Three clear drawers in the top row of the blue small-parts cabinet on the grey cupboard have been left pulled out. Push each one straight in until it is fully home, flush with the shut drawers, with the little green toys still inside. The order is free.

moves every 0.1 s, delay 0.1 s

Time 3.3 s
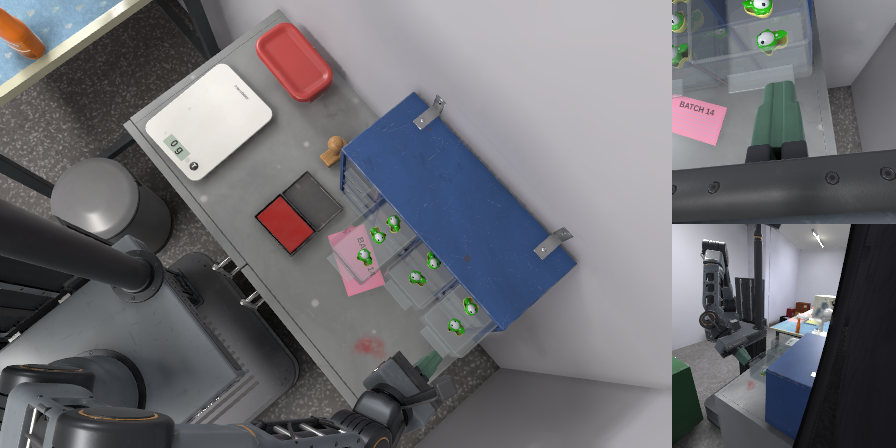C578 R539719243562558552564500424000e451625222

R518501516501500499500
R521501517
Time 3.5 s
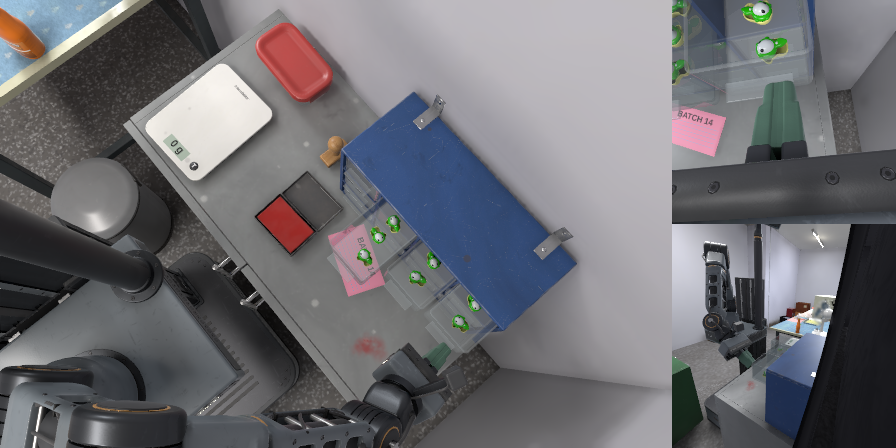C578 R542719246563558553565500424000e454627224

R523501519501500499500
R521501518
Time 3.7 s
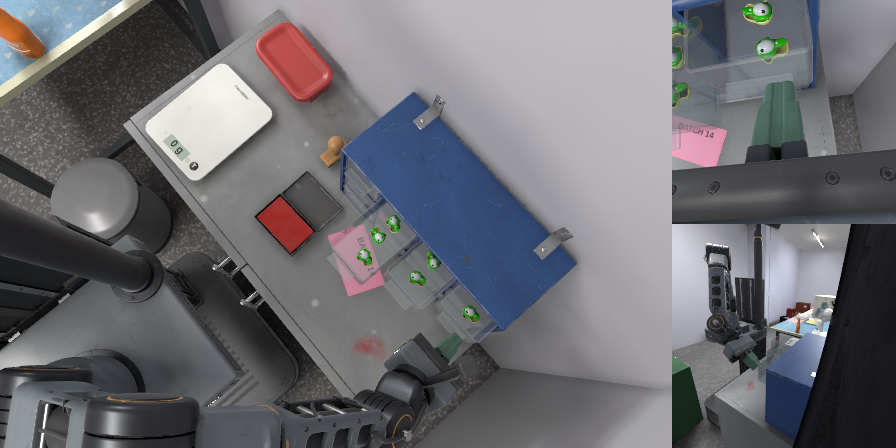C578 R547719250563557553565500424000e456629225

R518500515
R513500511
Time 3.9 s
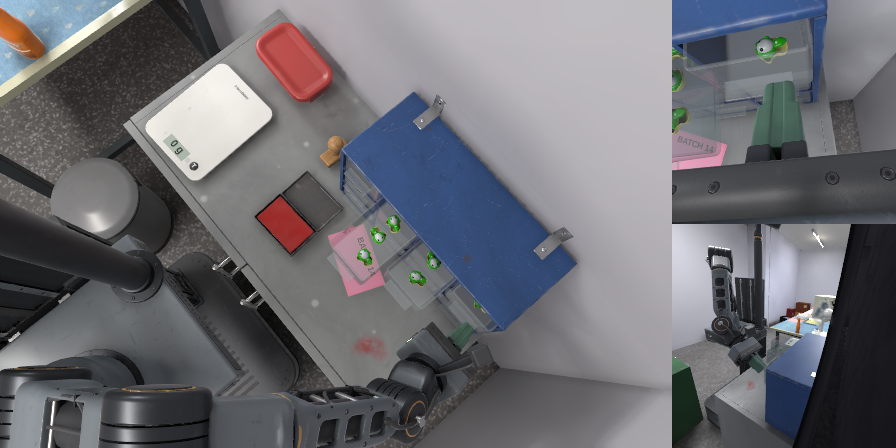C578 R552719254563556553564500424000e459632227

R508500507
R504499503501501499500
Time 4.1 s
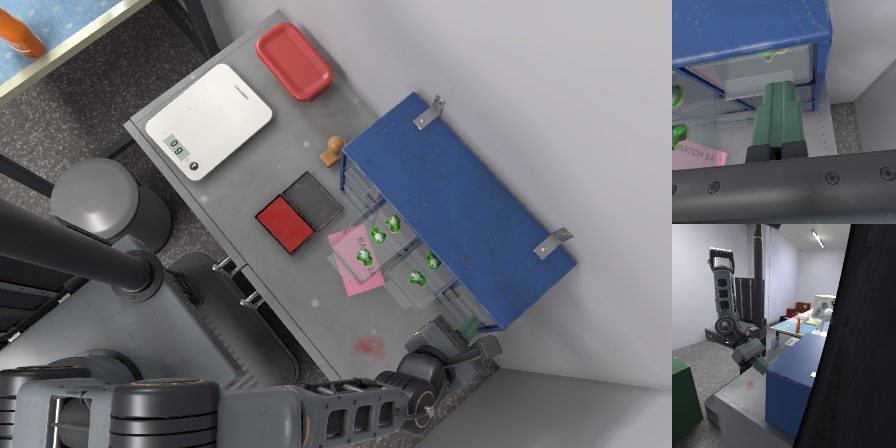C578 R554720256563557553564500424000e461633228

hold
hold
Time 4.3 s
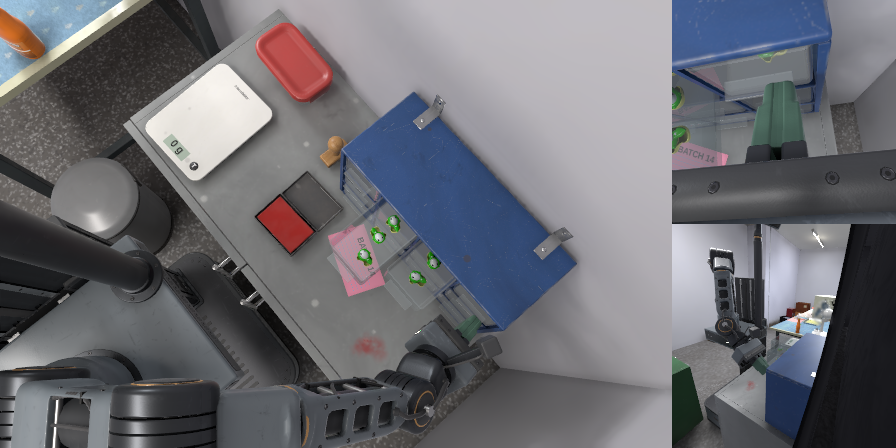C578 R554719256564556553564500423000e461634229

R491499496500498500500
R476500490499497500500
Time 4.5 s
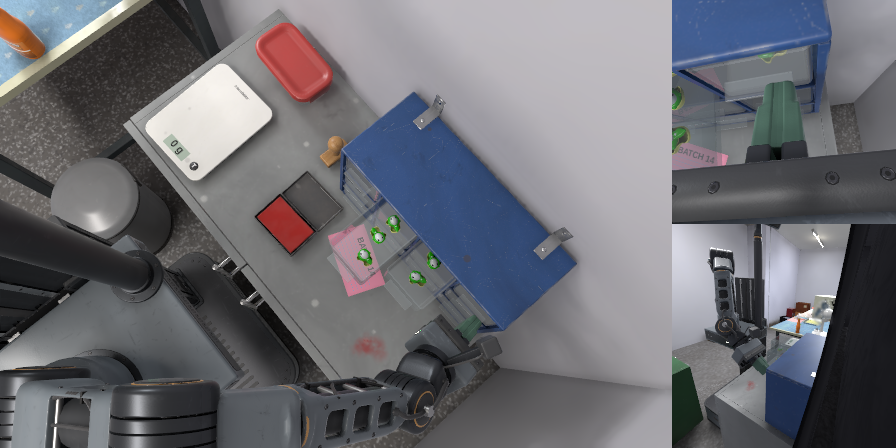C578 R554719256564556553564500423000e461634229

R459500488499497501500
R449499493499496501500
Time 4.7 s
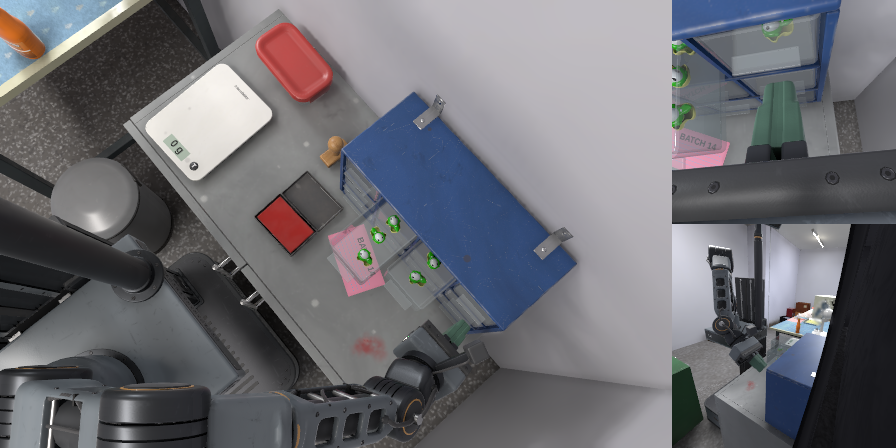C578 R547719254562556554566500425000e458631227

R447500502499496501500
R451500510499496502500
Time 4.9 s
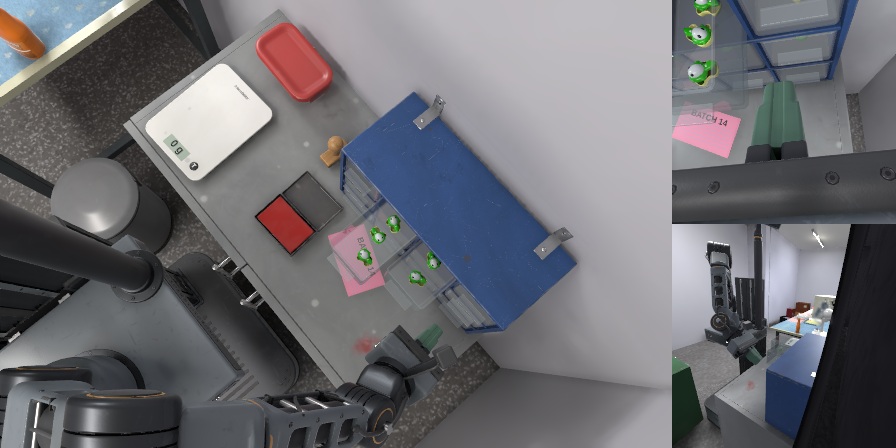C578 R536719253560557556568500427000e453627226

R466500518499496502500
R485500522499497501500
